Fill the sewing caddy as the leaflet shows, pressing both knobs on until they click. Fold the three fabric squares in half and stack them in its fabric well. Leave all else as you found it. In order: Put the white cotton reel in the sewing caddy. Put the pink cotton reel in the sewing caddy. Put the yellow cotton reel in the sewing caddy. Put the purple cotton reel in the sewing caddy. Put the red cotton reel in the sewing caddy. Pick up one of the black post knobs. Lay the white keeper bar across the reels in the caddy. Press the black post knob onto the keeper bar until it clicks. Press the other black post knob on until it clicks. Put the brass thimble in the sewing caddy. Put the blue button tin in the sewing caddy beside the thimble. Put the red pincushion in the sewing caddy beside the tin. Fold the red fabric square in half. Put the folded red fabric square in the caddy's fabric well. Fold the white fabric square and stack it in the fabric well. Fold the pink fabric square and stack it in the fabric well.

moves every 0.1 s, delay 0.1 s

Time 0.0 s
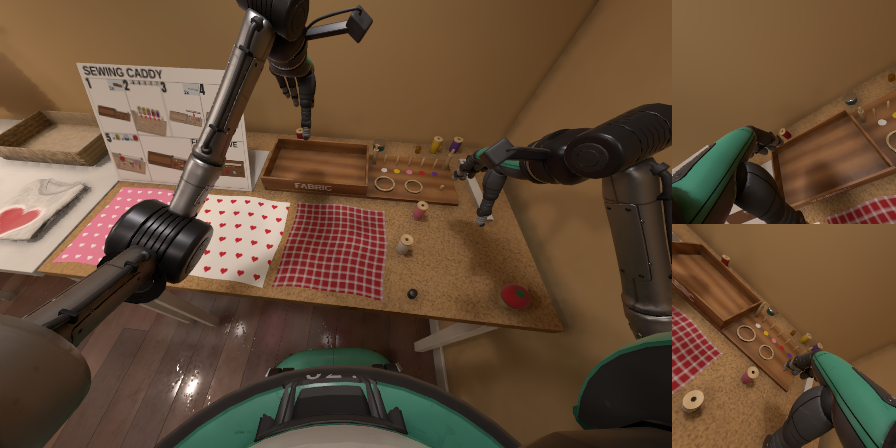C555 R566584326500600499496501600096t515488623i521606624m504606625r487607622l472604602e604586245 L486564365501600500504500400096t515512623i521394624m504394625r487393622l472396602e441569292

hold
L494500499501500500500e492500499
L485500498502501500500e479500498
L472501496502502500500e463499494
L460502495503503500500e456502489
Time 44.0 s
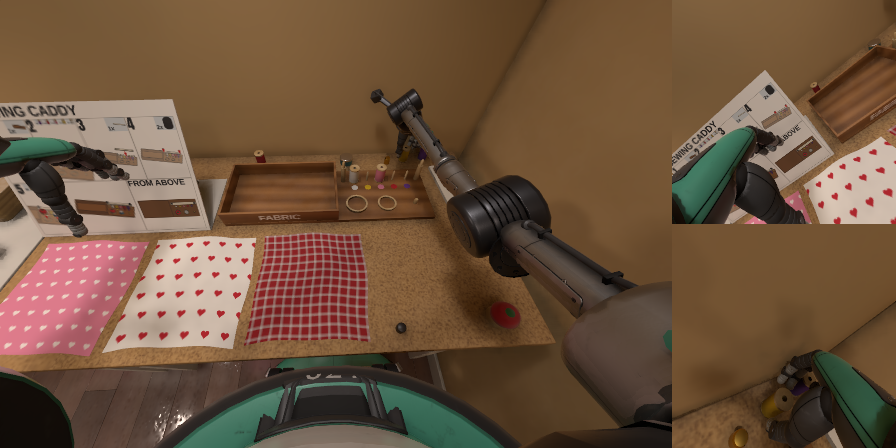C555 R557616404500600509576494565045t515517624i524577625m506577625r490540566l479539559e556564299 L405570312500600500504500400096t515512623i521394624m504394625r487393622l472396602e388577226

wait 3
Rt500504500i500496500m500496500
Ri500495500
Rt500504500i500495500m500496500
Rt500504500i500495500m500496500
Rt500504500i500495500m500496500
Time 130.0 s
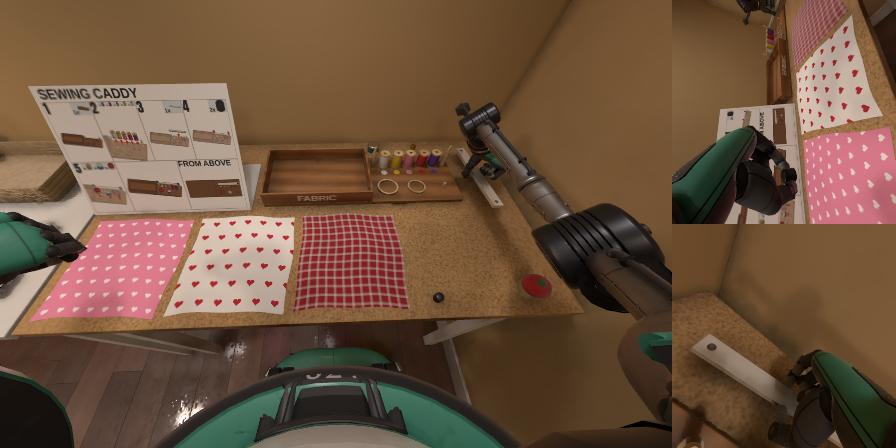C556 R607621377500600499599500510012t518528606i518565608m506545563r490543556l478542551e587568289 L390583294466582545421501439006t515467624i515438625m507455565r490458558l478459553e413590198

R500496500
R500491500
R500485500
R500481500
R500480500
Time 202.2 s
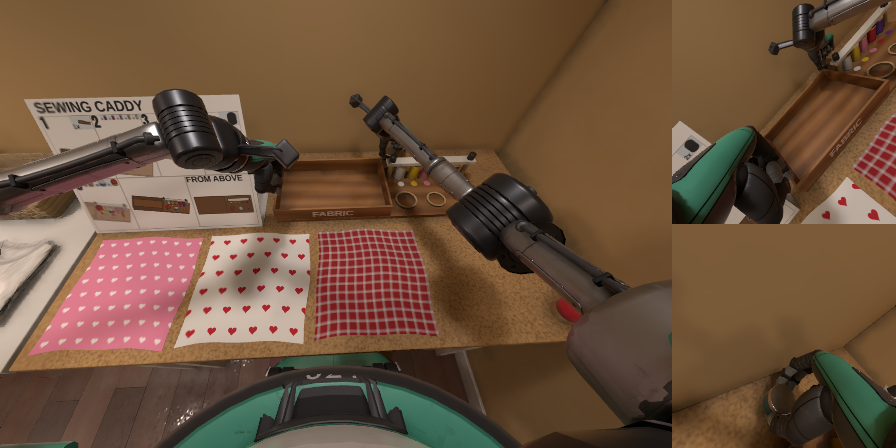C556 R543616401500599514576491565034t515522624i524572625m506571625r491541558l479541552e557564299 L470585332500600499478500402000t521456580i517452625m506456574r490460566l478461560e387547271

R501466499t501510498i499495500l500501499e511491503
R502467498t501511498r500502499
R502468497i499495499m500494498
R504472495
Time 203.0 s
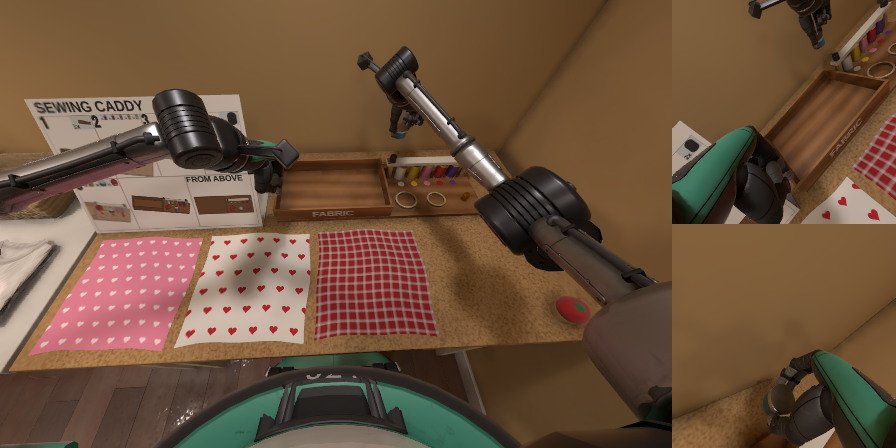C556 R547593396500599513576491565034t515522624i523572625m506571625r490543556l478542551e568562299 L470585332500600499478500402000t521456580i517452625m506456574r490460566l478461560e387547271

R517501471
R517501471
R516501471e528509482
R516501471
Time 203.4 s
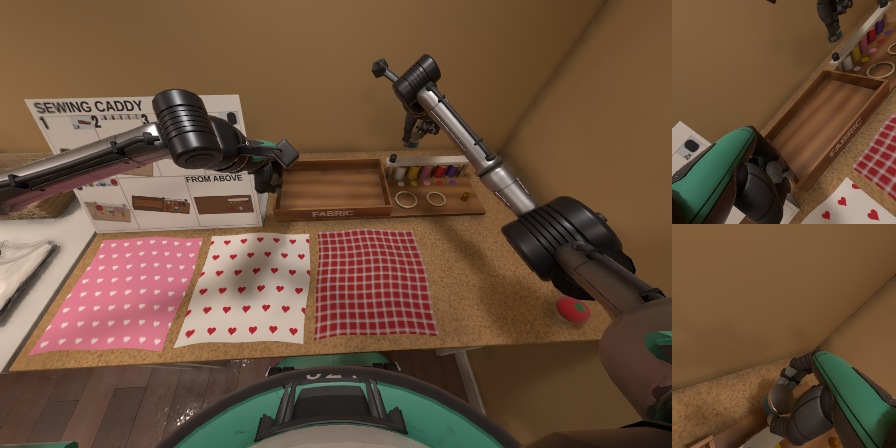C556 R554593384500599513576491565034t515522624i523572625m506571625r490543556l478542551e579569291 L470585332500600499478500402000t521456580i517452625m506456574r490460566l478461560e387547271

R517501471
R517502471
R517501471
R516501471
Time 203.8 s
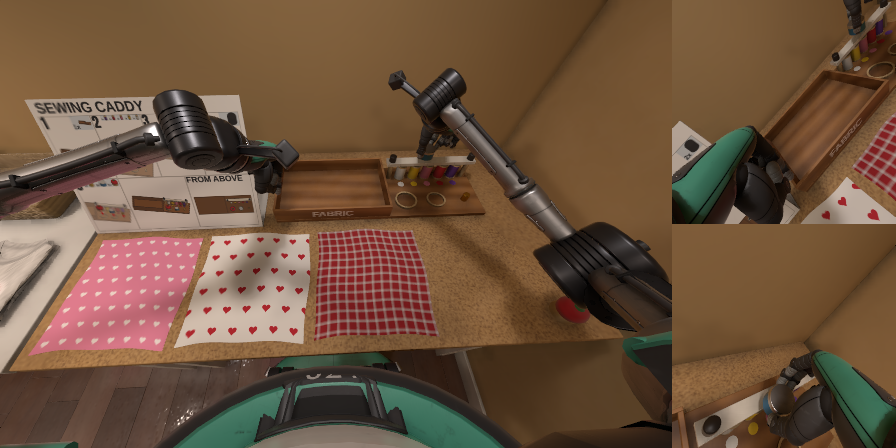C556 R561593372500599513576492565034t515522624i523572625m506571625r490543556l478542551e590573283 L470586332500600499478500402000t521456580i517452625m506456574r490460566l478461560e387547271

R515505473
R513510477
R510518482
R508525487
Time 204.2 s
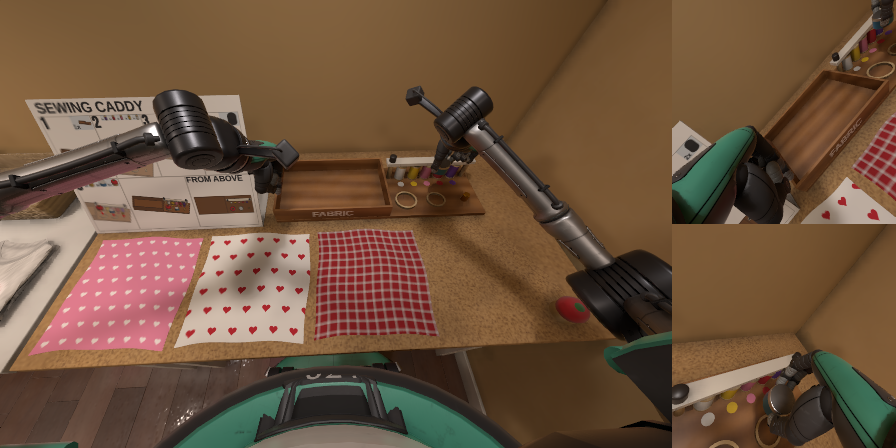C556 R567595361500599513576492565034t515522624i523572625m506571625r490543556l478542551e599575274 L470585332500600499478500402000t521456580i517452625m506456574r490460566l478461560e387547271

R506530490e509503484
R505530491
R503524493
R502517495
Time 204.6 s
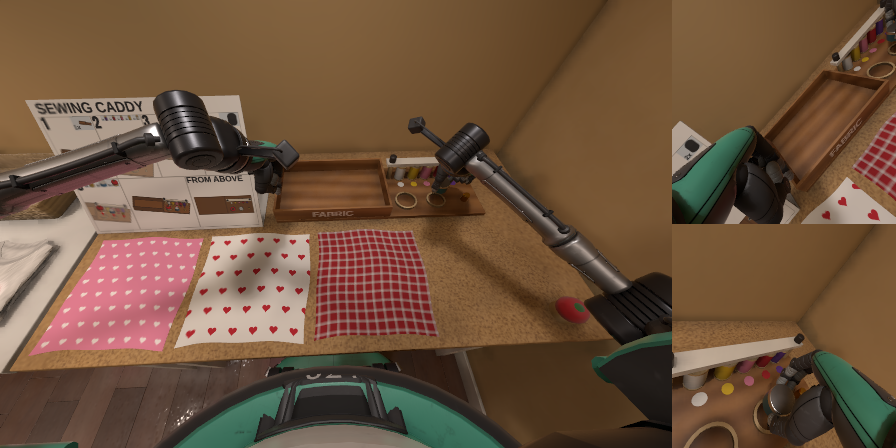C556 R570608356500599513576492565034t515522624i523572625m506571625r490543556l478542551e603577266 L470586332500600500478500402000t521456580i517452625m506456574r490460566l478461560e387547271

R501509497
hold
R500500500
hold
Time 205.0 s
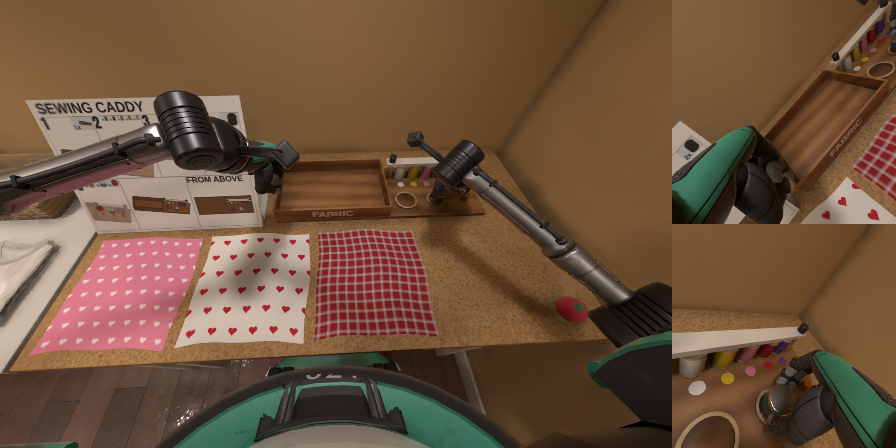C556 R570613354499599513576492565034t515522624i523572625m506571625r490543556l478542551e604578264 L470586332500600499478500402000t521456580i517452625m506456574r490460566l478461560e387547271

hold
R500500500
R500502500
R500504500
R500505500
R500504500
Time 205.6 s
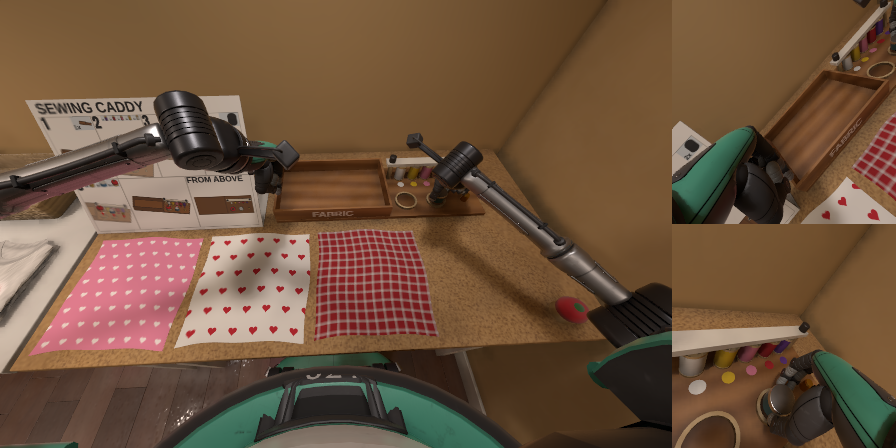C556 R570614355500599513576492565034t515522624i523572625m506571625r490543556l478542551e603578264 L470586332500600500478500402000t521456580i517452625m506456574r490460566l478461560e387547271

R499504500
R499504500
R500504500
R500503500
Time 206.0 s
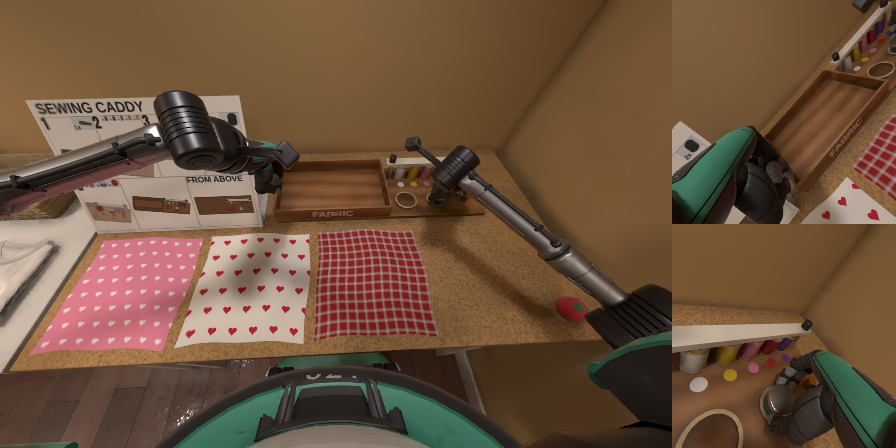C556 R570616355500599513576492565034t515522624i523572625m506571625r490543556l478542551e603579264 L470586332500600500478500402000t521456580i517452625m506456574r490460566l478461560e387547271

hold
hold
Rt501509498i500497499m499496499
Rt500503500i500499500m500499500
Rt500499500i500501500m500501500
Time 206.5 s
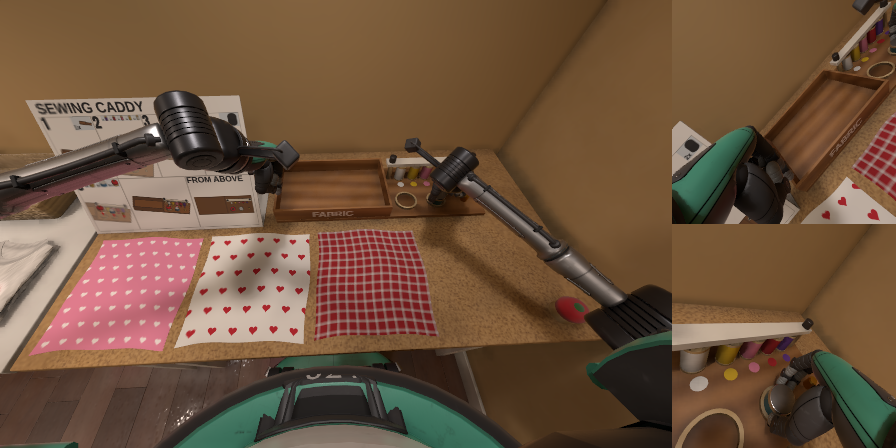C556 R570616355499599513576492565034t515522624i524572625m506571625r490543556l478542551e603579264 L470586332500600500478500402000t521456580i517452625m506456574r490460566l478461560e387547271

Rt500498500i500501500
Rt500498500i500502500m500502500
Rt500498500i500502500m500502500
Rt500494500i500505500m500506500r500499501l500499501
Rr500497503l500500503
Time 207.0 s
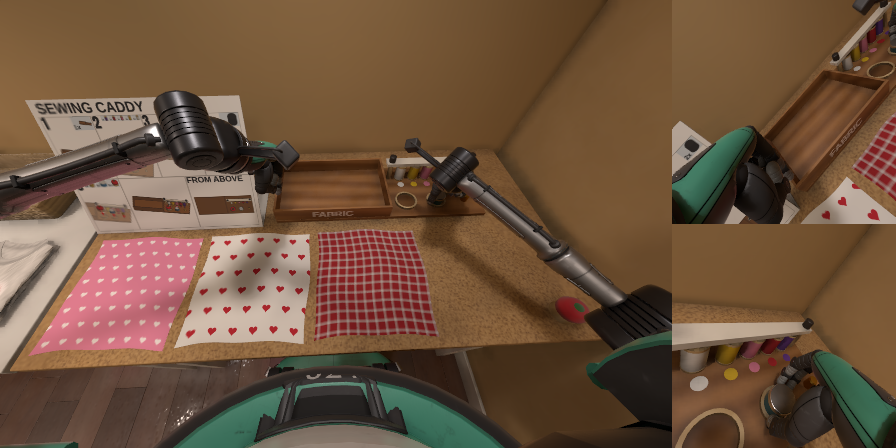C556 R570616355499599512576492565039t515520625i524574625m506574625r490543556l478542551e603579264 L470586332500600499478500402000t521456580i517452625m506456574r490460566l478461560e387547271

Rm500504500r500498506l500499504
Rl501497504
Ri500501500r500500503l501498505
Rr500500502
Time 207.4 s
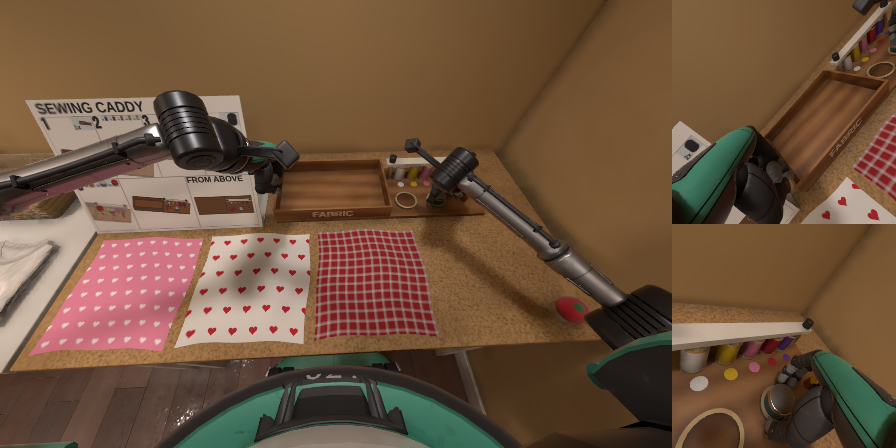C556 R570616355499599513576492565049t515515624i524578625m506579625r490540561l478540555e603579264 L470586332500600500478500402000t521456580i517452625m506456574r490460566l478461560e387547271

Rr500500502
Rr500500502l500500502
Rr500500502
R500499500r500500502
R500494500
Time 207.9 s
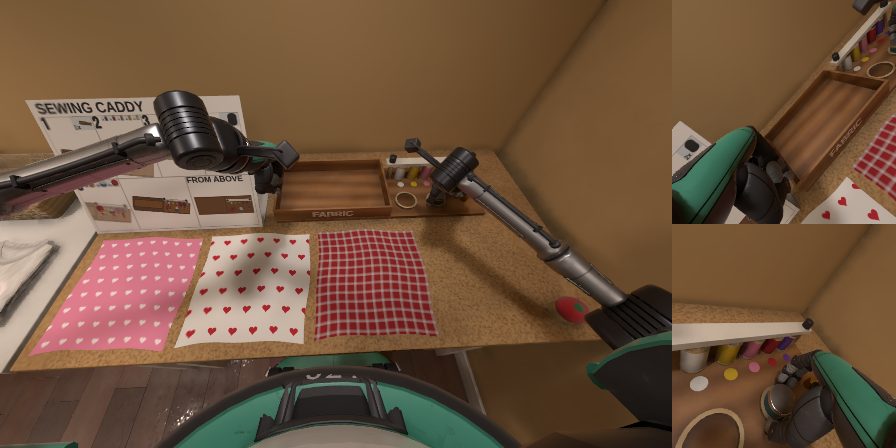C556 R570616355499599513576492565050t515514624i524579625m506579625r490540565l478539560e603579264 L470586332500600500478500402000t521456580i517452625m506456574r490460566l478461560e387547271

R500488499
R501481499
R503476498
R506475495499499500500
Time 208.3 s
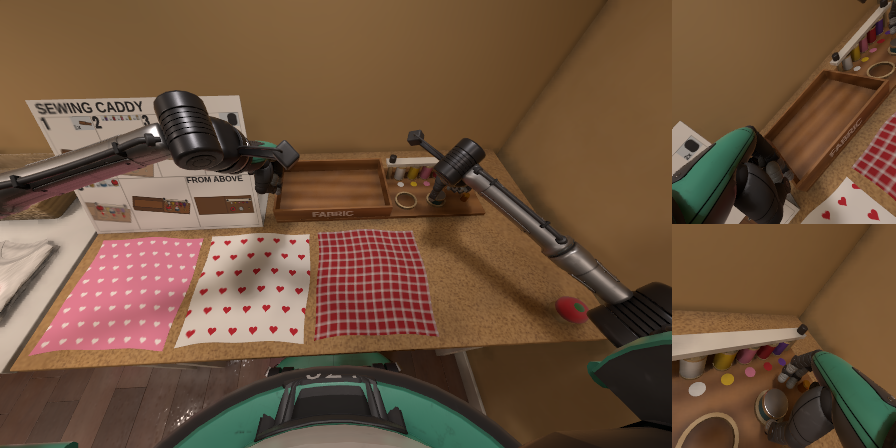C556 R571610354499599513576492565050t515514624i524579625m506579625r490540566l478539560e603578264 L470586332500600499478500402000t521456580i517452625m506456574r490460566l478461560e387547271

R509478492497499500500
R513480489496500500500
R514482488496500500500e513488496
R513486489497500500500
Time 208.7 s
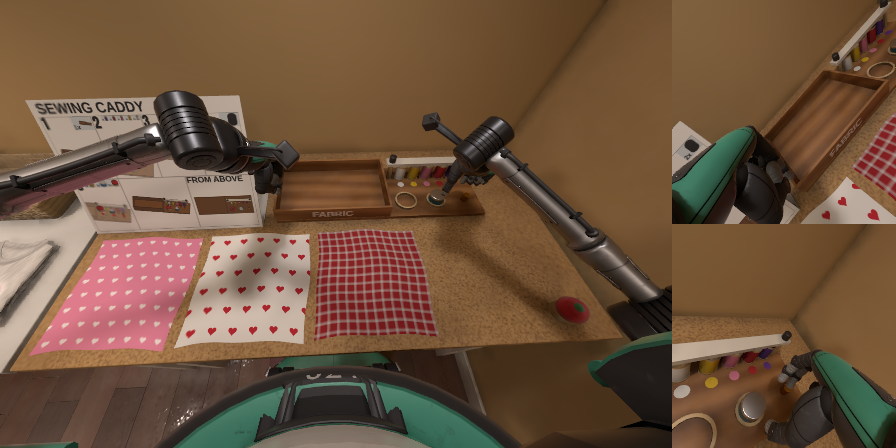C556 R575601351499600509575495566050t515514624i524579625m506579625r490540566l478539560e607575264 L470586332500600499478500402000t521456580i517452625m506456574r490460566l478461560e387547271

R510489492498500500500
R505494496
hold
hold
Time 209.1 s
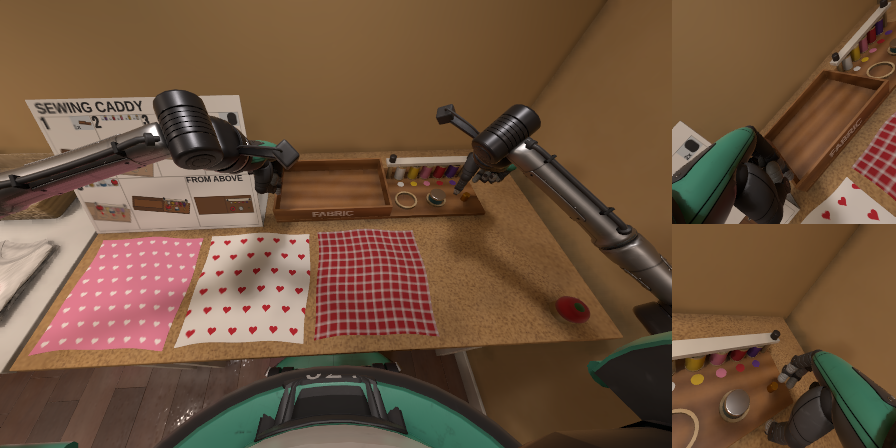C556 R578597348499600506575496566050t515514624i524579625m506579625r490540566l478539560e611571262 L470586332500600500478500402000t521456580i517452625m506456574r490460566l478461560e387547271

hold
B496501500
B484506501
B470511501
B460514502
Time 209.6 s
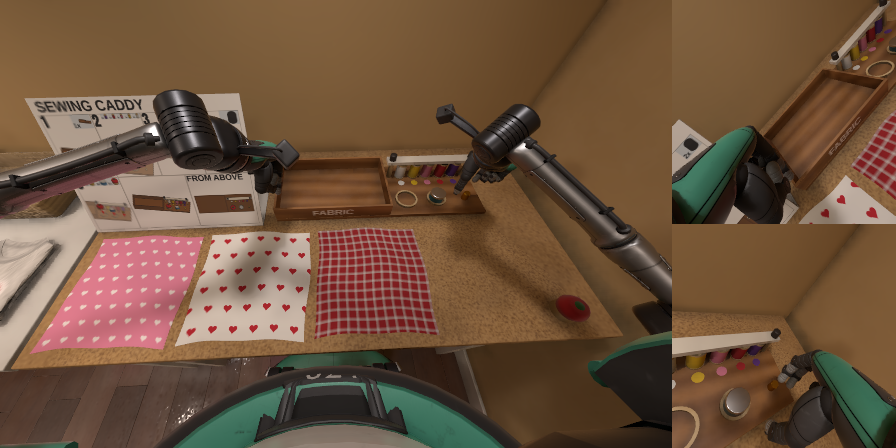C556 R578598347499600506575497566050t515514624i524579625m506579625r490540566l478539560e610571260 L470586332500600499478499402000t521456580i517452625m506456574r490460566l478461560e387546269

B459514502
B466512501
B480507501
R502505506
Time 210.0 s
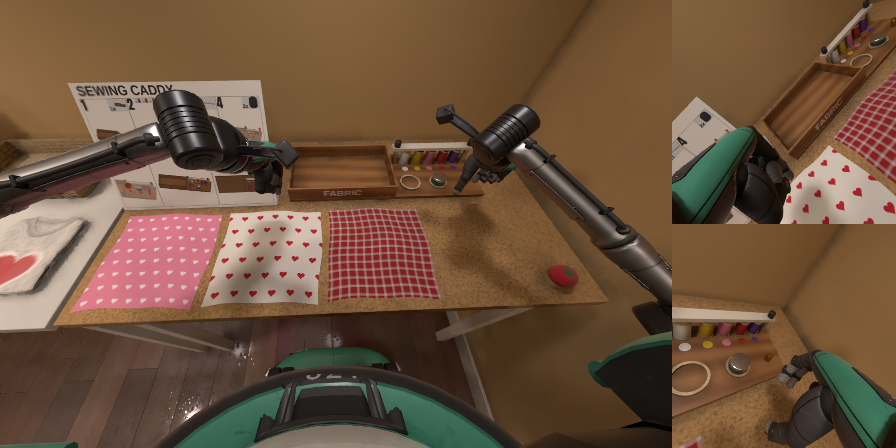C555 R578596349500600507575496566050t515514624i524579625m506579625r490540566l478539560e611571265 L470585333501600500478500402000t521456580i517452625m506456574r490460566l478461560e388547273

hold
R501502503499500500500
hold
hold
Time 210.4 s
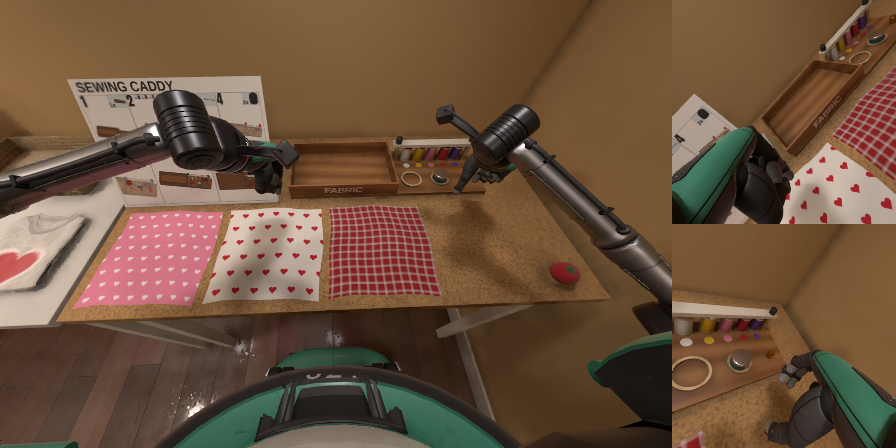C556 R578598347499600506575497566050t515514624i524579625m506579625r490540566l478539560e610571261 L470586332500600499478499402000t521456580i517452625m506456574r490460566l478461560e387546270

hold
hold
hold
hold
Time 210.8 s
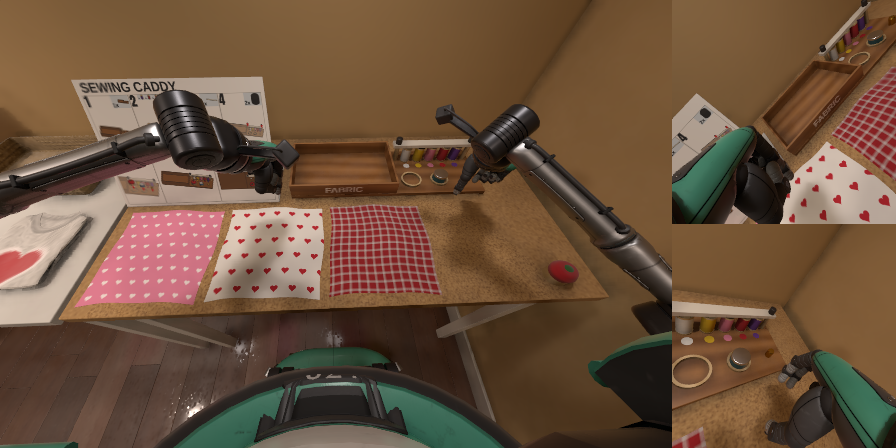C556 R578597348500600506575496566050t515514624i524579625m506579625r490540566l478539560e611571262 L470586332500600500478500402000t521456580i517452625m506456574r490460566l478461560e387547271

hold
hold
hold
hold
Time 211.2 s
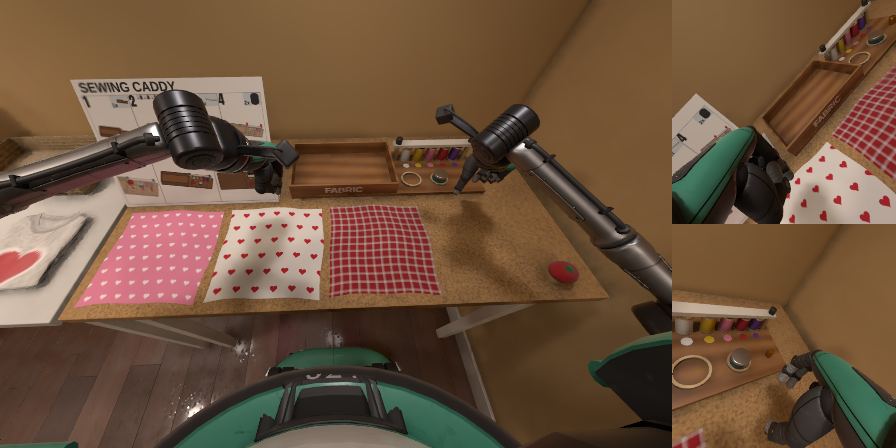C556 R578597348499600506575496566050t515514624i524579625m506579625r490540566l478539560e611571262 L470585332500600500478500402000t521456580i517452625m506456574r490460566l478461560e387547271

R505500496t500494500i500506500m500506500
R510499490t500492500i500508500m500508500
R517499484499500500500
R521499480
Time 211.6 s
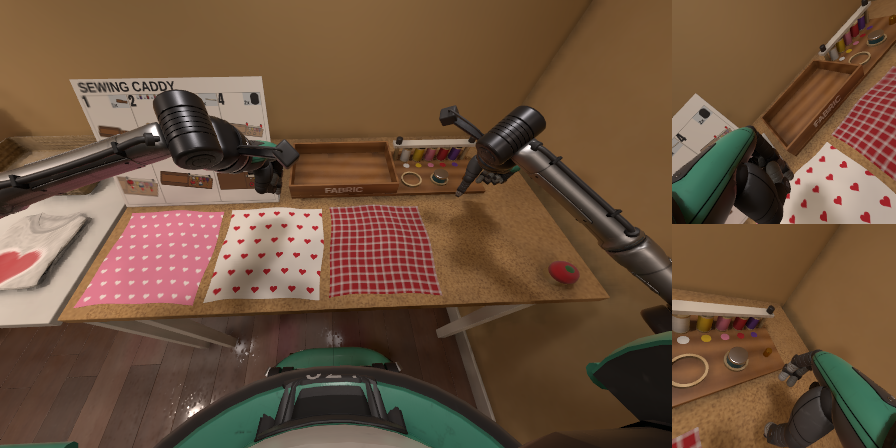C556 R580597346500600506575496566059t515510625i524584625m506584625r490540566l478539560e612570260 L470586332500600499478500402000t521456580i517452625m506456574r490460566l478461560e387547271

R523500478499500500500
R524500478
R524499479499500500500
R523499479498501500500e520460475
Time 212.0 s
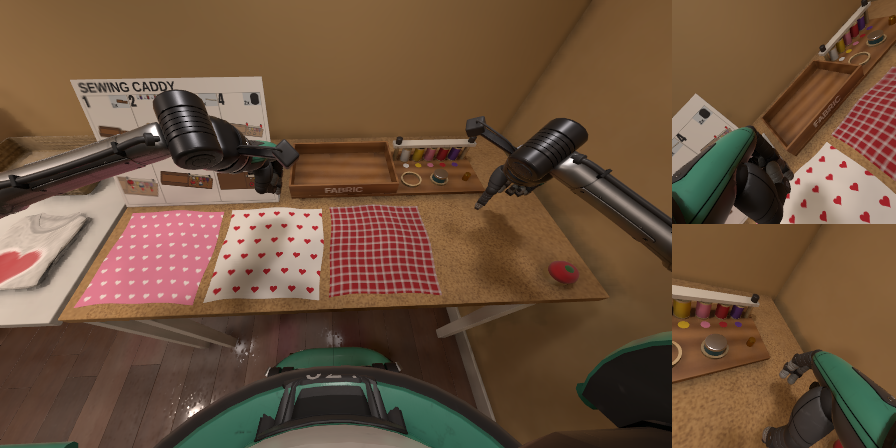C556 R590597337499600505575497566065t515507625i524587625m506587625r490540566l478539560e621562249 L470586332500600499478500402000t521456580i517452625m506456574r490460566l478461560e387547271

R520499481e515462479
R517499483499500500500e506486477
R517500483e498515471
R522500480499500500500
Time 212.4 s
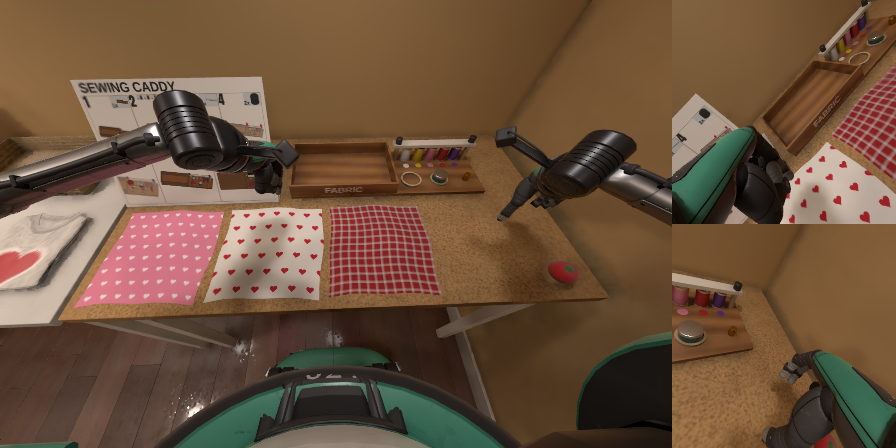C556 R599597329499600503575498566065t515507625i524587625m506587625r490540566l478539560e627550239 L470586332500600499478500402000t521456580i517452625m506456574r490460566l478461560e387547271

R524500478498500499500
R525500478
R524500478499501499500
R523500478
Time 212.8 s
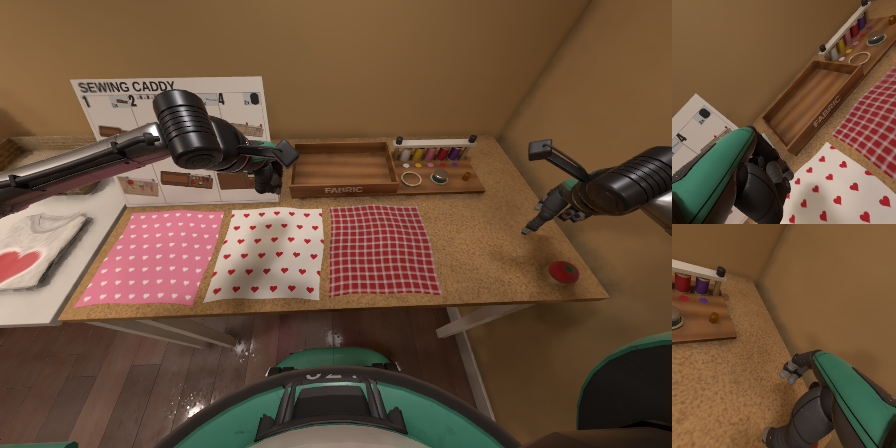C556 R608597320499600502575499566065t515507625i524587625m506587625r490540566l478539560e623561224 L470585332500600499478500402000t521456580i517452625m506456574r490460566l478461560e387547271

R523500478498501499500
R523500479
R522502479499500500500e488505476
R520506480499500500500
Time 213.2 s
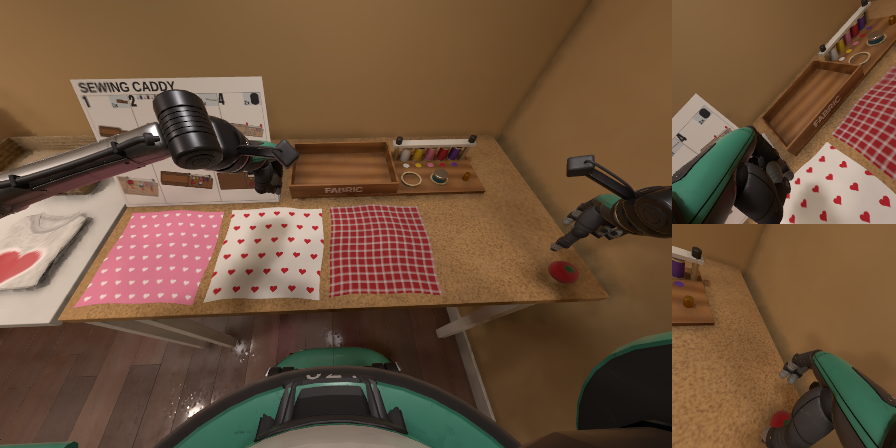C556 R618597311500600500576500565065t515507625i524587625m506587625r490540566l478539560e617567212 L470586332500600499478500402000t521456580i517452625m506456574r490460566l478461560e387547271

R517512482
R513519484
R509521486
R506518490
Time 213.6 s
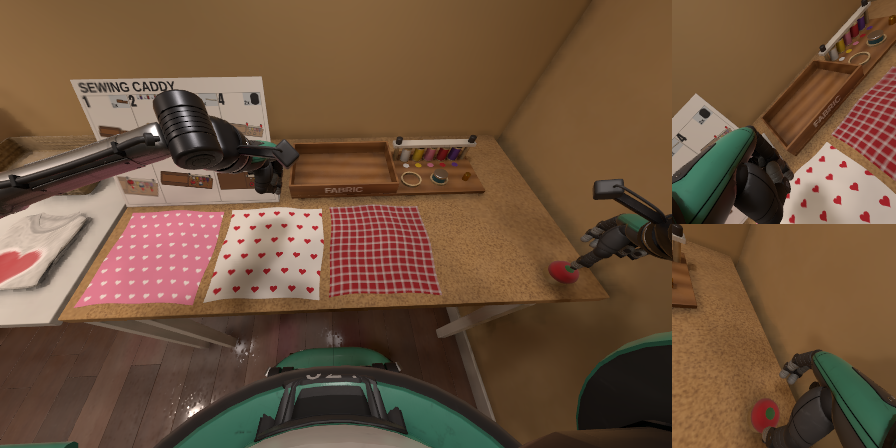C556 R626602303499600500576501565065t515507625i524587625m506587625r490540566l478539560e611569203 L470586332500600499478500402000t521456580i517452625m506456574r490460566l478461560e387547271

R504512494500501499500
R502505497
R500501499
hold
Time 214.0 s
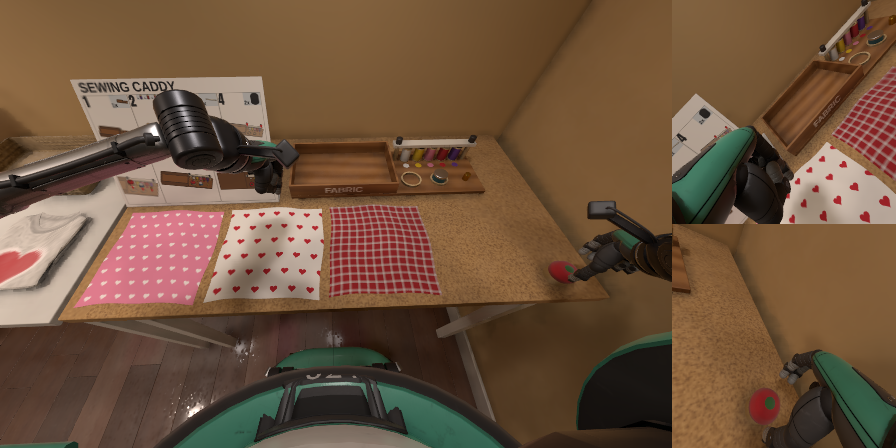C556 R628607300500600500576500565065t515507625i524587625m506587625r490540566l478539560e608570199 L470585332500600500478500402000t521456580i517452625m506456574r490460566l478461560e387547271

hold
hold
R500502500
R500505500500500501500
R499509501
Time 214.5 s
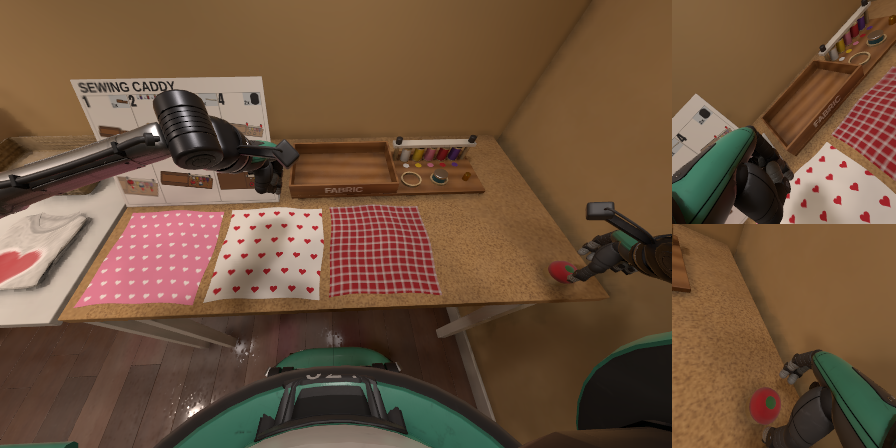C556 R627608300500600499576500565065t515507625i524587625m506587625r490540566l478539560e608570199 L470586332500600500478500402000t521456580i517452625m506456574r490460566l478461560e387547271

R499512501e501498500
R499513500500499500500
R499513500
R499513500
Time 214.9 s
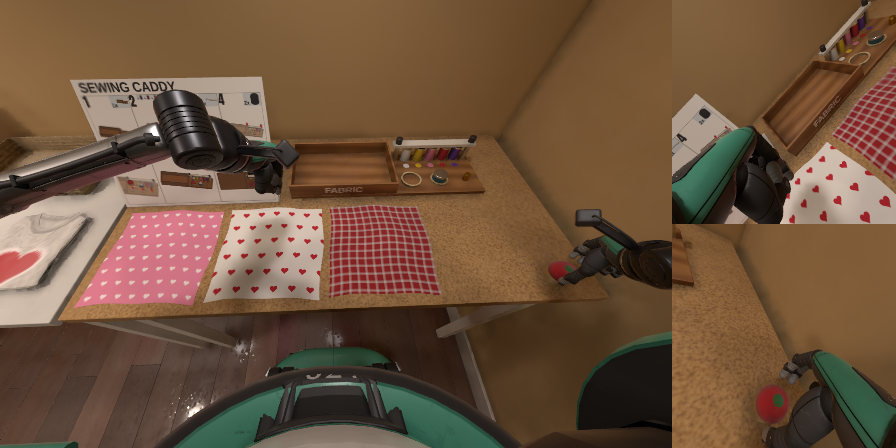C556 R627613300499600499576501565065t515507625i524587625m506587625r490540566l478539560e608570198 L470586332500600500478500402000t521456580i517452625m506456574r490460566l478461560e387547271

R500512500
R500510500
R500507500
hold
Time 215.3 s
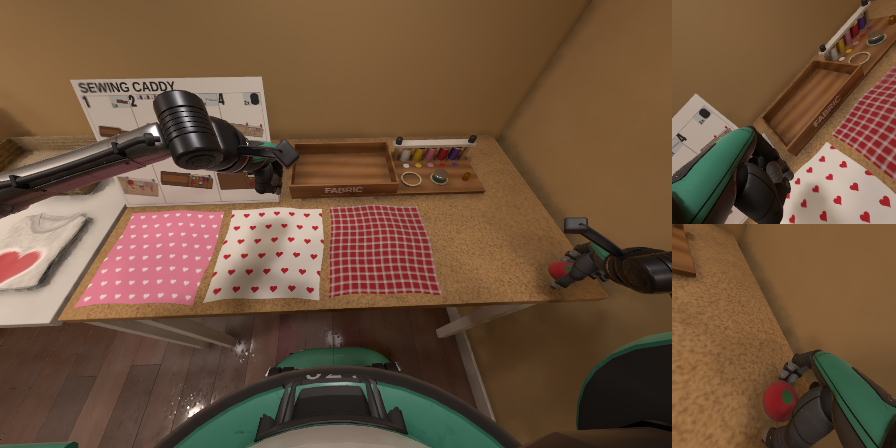C556 R627618300499600499576501565065t515507625i524587625m506587625r490540566l478539560e607571198 L470586332500600500478500402000t521456580i517452625m506456574r490460566l478461560e387547271

hold
hold
Rt500505500i500494500m500495500
hold
Rt500505500i500494500m500495500
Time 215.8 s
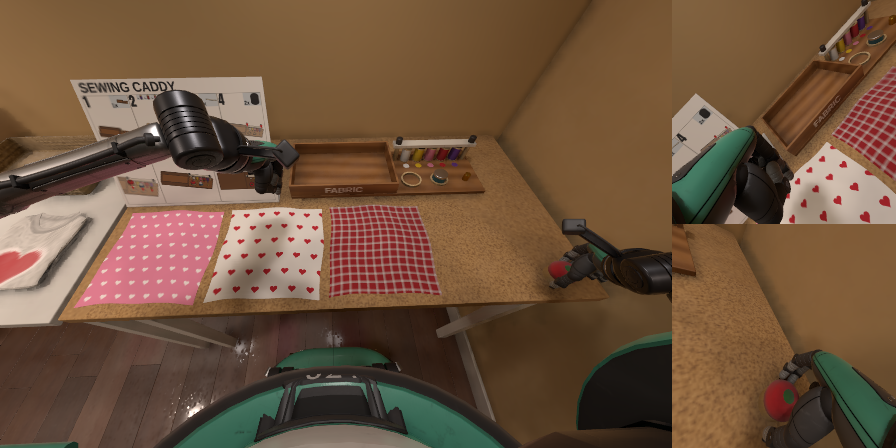C556 R627619300499600499576501565061t515509625i524584625m506585625r490540566l478539560e607571198 L470586332500600500478500402000t521456580i517452625m506456574r490460566l478461560e387547271

Rt500504500i500495500m500495500
Rt500504500i500495500m500495500
Rt500504500i500495500m500495500
Rt500504500i500495500m500495500
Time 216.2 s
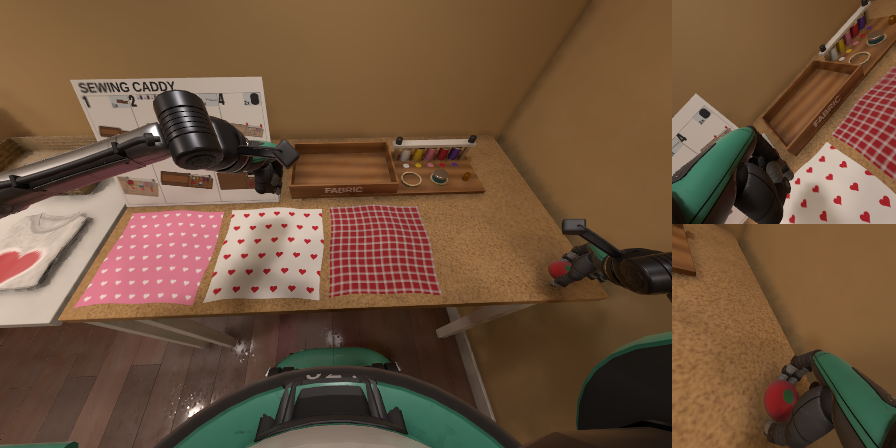C556 R627619300499600499576501565049t515514625i524577625m506578625r490540566l478539560e607571198 L470586332500600500478500402000t521456580i517452625m506456574r490460566l478461560e387547271

Rt500504500i500496500m500495500
Rt500499500i500501500m500495500
Rt500503500i499500500m500499500
Rt500508499i499497500m500498499r500500499l500500499
Rt501513498i499495499m500496498r500500497l501500497
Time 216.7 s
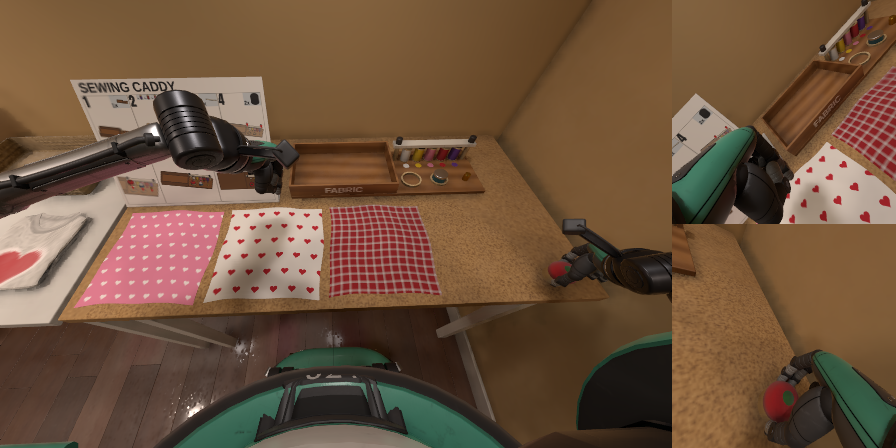C556 R627619300499600499576501565046t515514625i524576625m506574626r490540566l478539560e607571198 L470586332500600500478500402000t521456580i517452625m506456574r490460566l478461560e387547271

Ri500494499
Rt501512498i500493499m500493498r500500497l501501497
Rr500500497l501500497
Rl500500498
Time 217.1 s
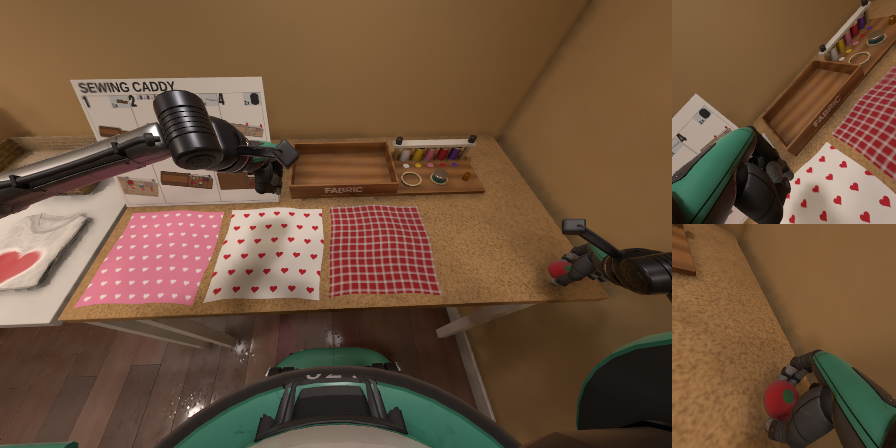C556 R627619300499600499576501565043t515517624i524575625m506574625r490540562l479540556e607571198 L470586332500600500478500402000t521456580i517452625m506456574r490460566l478461560e387547271

Rm500494499r500500497l500500498
hold
Rr500501497l500501498
hold
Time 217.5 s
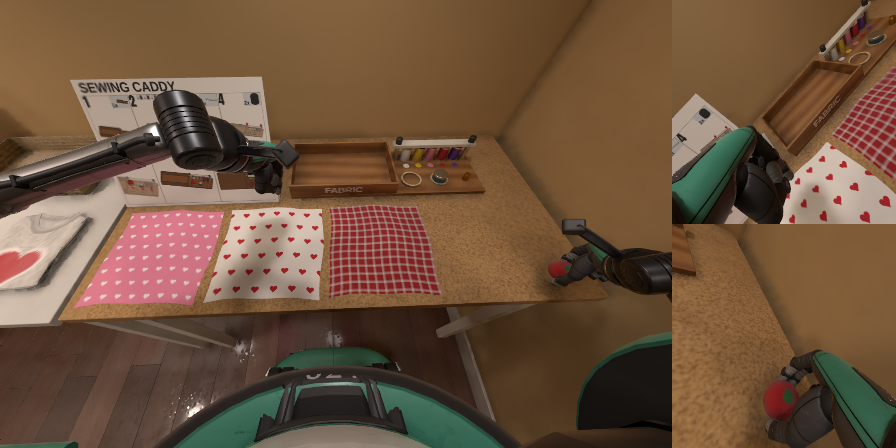C556 R627619300499600499576501565043t515516624i524575625m506574625r490540559l479540553e607571198 L470586332500600500478500402000t521456580i517452625m506456574r490460566l478461560e387547271

hold
R500492502r499501499l500501498
R500483505
R499474510
R497470513r500501499
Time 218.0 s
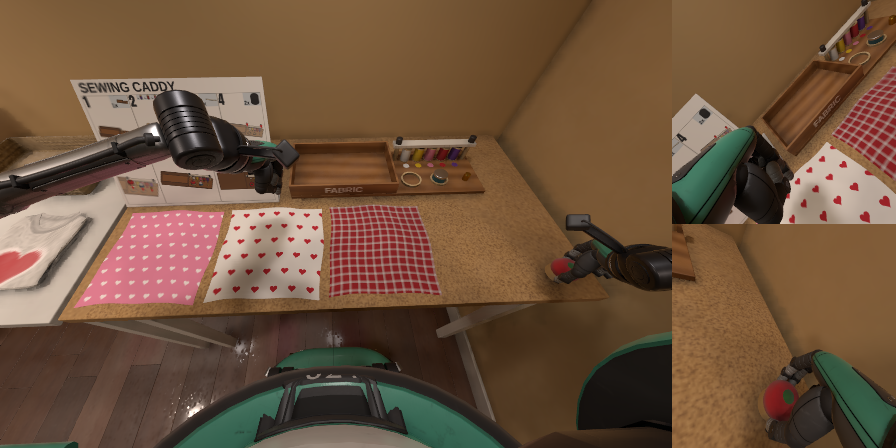C556 R627615301500600500576501565043t515516624i524575625m506574625r490542557l478541551e608571199 L470586332500600500478500402000t521456580i517452625m506456574r490460566l478461560e387547271

R491473517499499500500e516493520
R485480520499497500500e517492523
R479489524500496500500e516493525
R474496526500495501500e515493528
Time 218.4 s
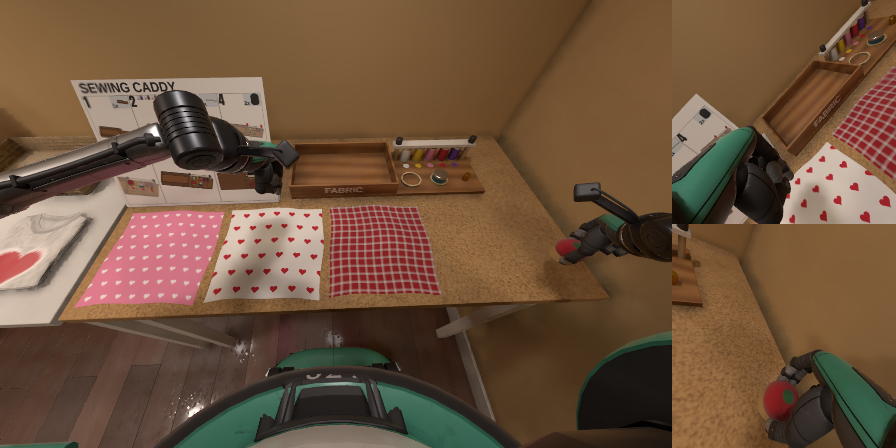C556 R623605308500600499575501567043t515516624i524575625m506574625r490542556l478541551e614568208 L470586332500600500478500402000t521456580i517452625m506456574r490460566l478461560e387547271

R471499527500494501500e515490530
R471499527500494500500
R471499527501494500500
R471499528501495500500
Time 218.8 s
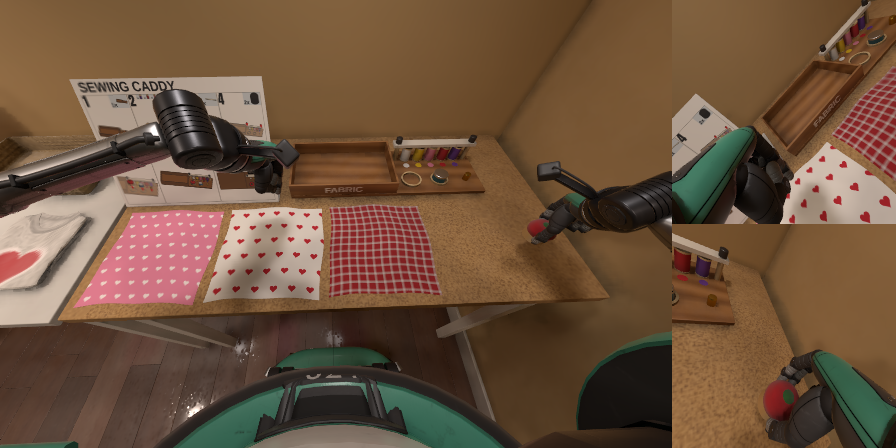C556 R612604319499600498569502572043t515516624i524575625m506574625r490542556l478541551e621564221 L470585332500600500478500402000t521456580i517452625m506456574r490460566l478461560e387547271

R470499528501495501500
R471499527500494501500e507482537
R473499526500494500500e497502534
R473499527501495500500
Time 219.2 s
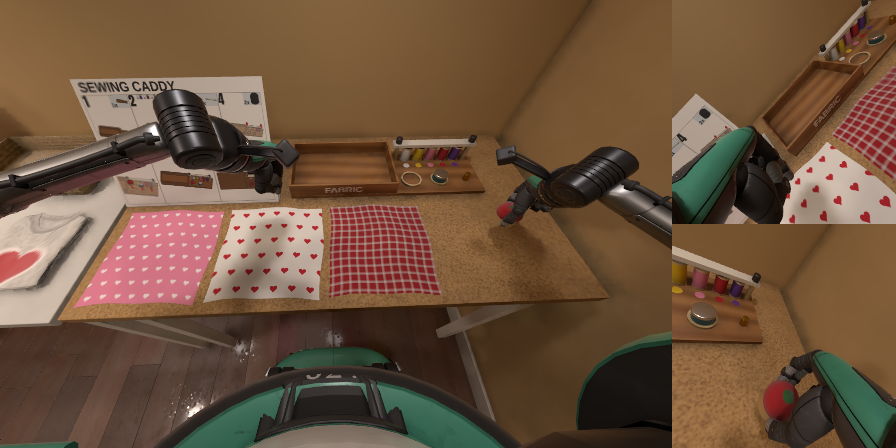C556 R599604331500600498563501578043t515516624i524575625m506574625r490542556l478541551e625556237 L470585332500600500478500402000t521456580i517452625m506456574r490460566l478461560e387547271

R470499528501494501500
R470499528501494501500
R470499527501494501500
R471500527500494500500
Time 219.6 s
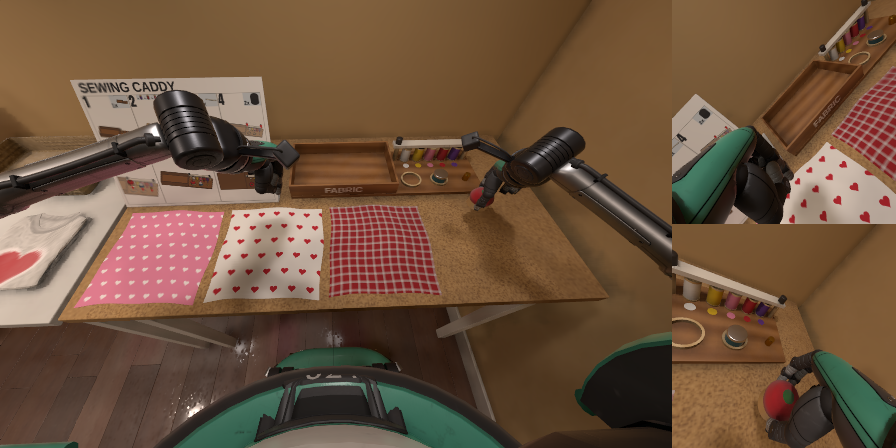C556 R587603343500600499556501583043t515516624i524575625m506574625r490542556l478541551e618566250 L470586332500600500478500402000t521456580i517452625m506456574r490460566l478461560e387547271

R471499527500494500500
R471499527501495500500
R471499527501495500500
R471499527501494500500
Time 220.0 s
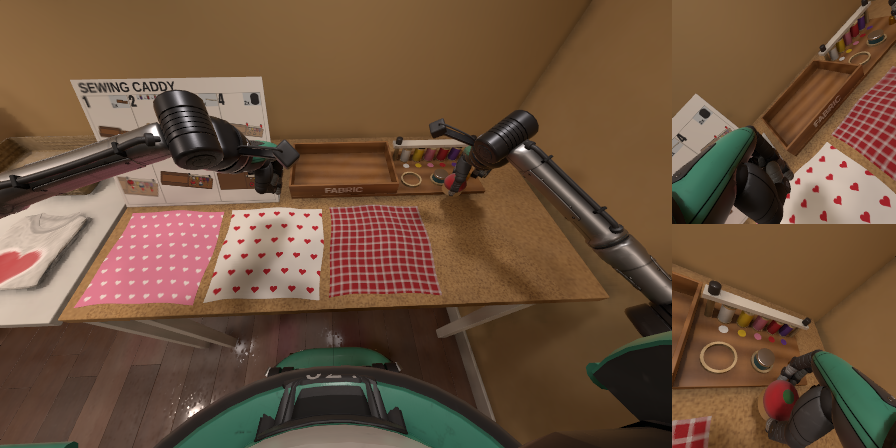C556 R575603355500600498549502587043t515516624i524575625m506574625r490542556l478541551e608573263 L470586332500600500478500402000t521456580i517452625m506456574r490460566l478461560e387547271

R471499526501494501500
R473501526501495501500
R477509524501496500500
R482516522
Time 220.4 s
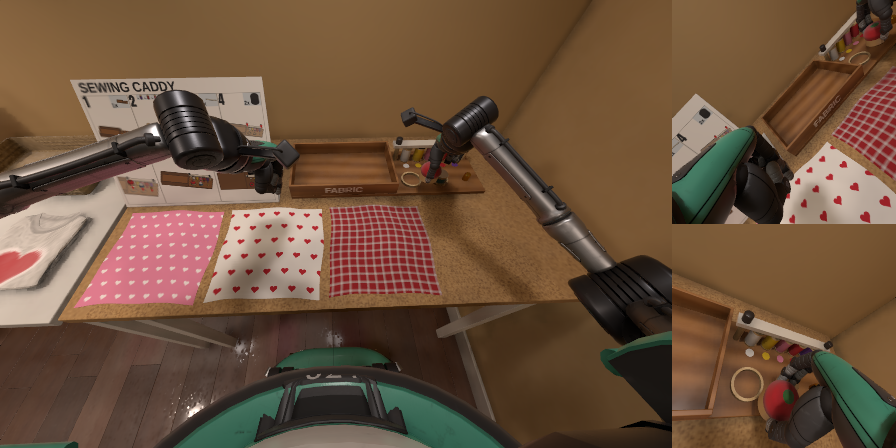C556 R562604366500600499542502591043t515516624i524575625m506574625r490542556l478541551e598576274 L470586332500600500478500402000t521456580i517452625m506456574r490460566l478461560e387547271

R488519517
R493516511
R497510504
R500503501
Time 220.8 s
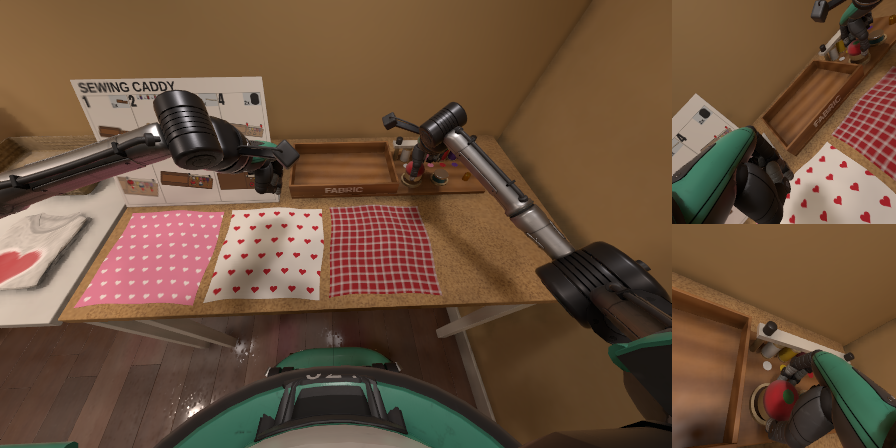C556 R556611374500600499540501592043t515516624i524575625m506574625r490542556l478541551e590577279 L470586332500600499478500402000t521456580i517452625m506456574r490460566l478461560e387547271

hold
hold
R501500500
R501502500
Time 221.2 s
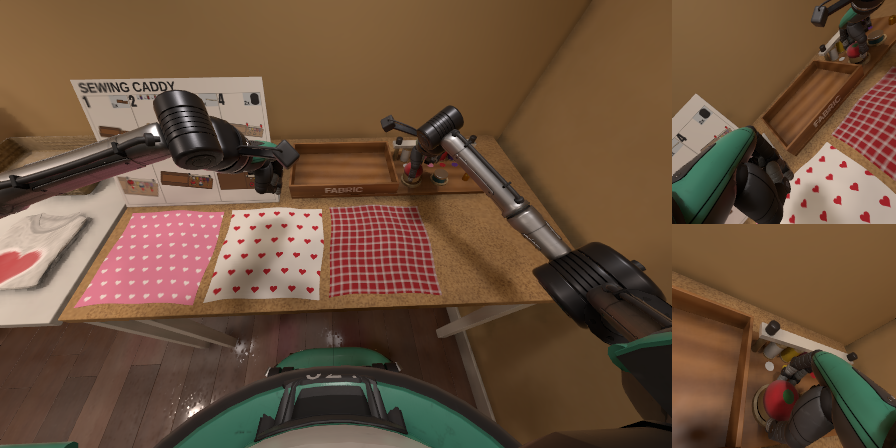C556 R556612374500600499540501592043t515516624i524575625m506574625r490542556l478541551e590577279 L470586332500600500478500402000t521456580i517452625m506456574r490460566l478461560e387547271

R501503500
R501503500
R501503500
R501504500
